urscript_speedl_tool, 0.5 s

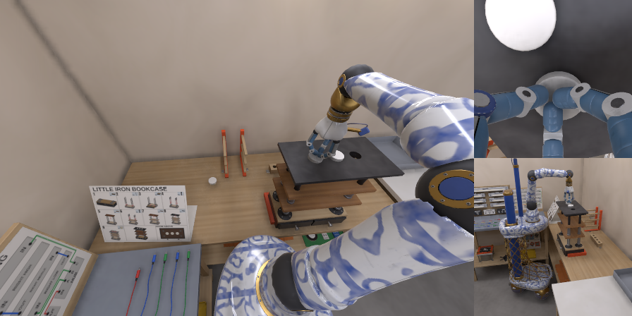R 297 400 415, 1 100 1, -71 1 -70, 4, tips 0 -13 143, 7 4 142, -7 4 142. Base. Head -6 46. Camera 1607, 0 72 70, 100 0 0

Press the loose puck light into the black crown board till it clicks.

speedl(in_tool([-0.001, 0.001, 0.007, 0.00, 0.00, 0.00]), a=5)
rq_move(205)
set_thumb([0.000, -0.033, 0.015])
set_index([0.029, 0.018, 0.016])
set_middle([-0.032, 0.017, 0.016])
set_base([0.000, 0.000, 0.000])
set_head([0.00, 0.00])
